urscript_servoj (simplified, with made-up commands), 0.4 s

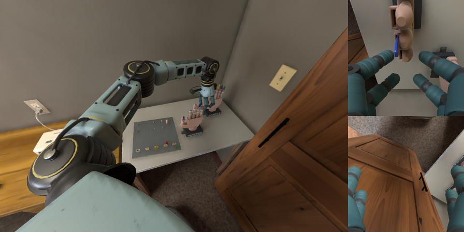R joints 161 25 -126 69 -34 115 126, 398 -189 605, 0 0 -100, 0 100 0, 112, tips 19 -66 131, 19 66 131, -19 66 131, -19 -66 131. L joints 98 32 -104 59 -76 78 77, 624 231 223, 9 -11 -99, 62 78 -3, 30, tips 18 24 130, 19 -23 131, -19 -16 132, -19 18 131. Torso joints 710. Base. Head 39 46. Camera 117 52 651, 54 44 -72, 63 -78 0
right: servoj([2.8045, 0.4448, -2.1948, 1.2093, -0.5944, 2.0127, 2.2018])
right: rq_move(0)
right: set_thumb([0.019, -0.066, 0.131])
right: set_index([0.019, 0.066, 0.131])
right: set_middle([-0.019, 0.066, 0.131])
right: set_ring([-0.019, -0.066, 0.131])
left: servoj([1.7061, 0.5595, -1.8147, 1.0222, -1.3257, 1.3576, 1.3366])
left: rq_move(186)
left: set_thumb([0.018, 0.024, 0.130])
left: set_index([0.019, -0.023, 0.131])
left: set_middle([-0.019, -0.016, 0.132])
left: set_ring([-0.019, 0.018, 0.131])
set_torso([0.710])
set_base([0.000, 0.000, 0.0000])
set_head([0.6818, 0.7944])

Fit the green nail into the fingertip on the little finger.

left: servoj([1.8095, 0.5846, -1.7824, 1.0617, -1.3054, 1.4715, 1.3615])
left: rq_move(189)
left: set_thumb([0.018, 0.023, 0.131])
left: set_middle([-0.019, -0.022, 0.131])
left: set_ring([-0.019, 0.021, 0.131])
set_base([0.000, 0.000, -0.0001])
set_head([0.6793, 0.7939])
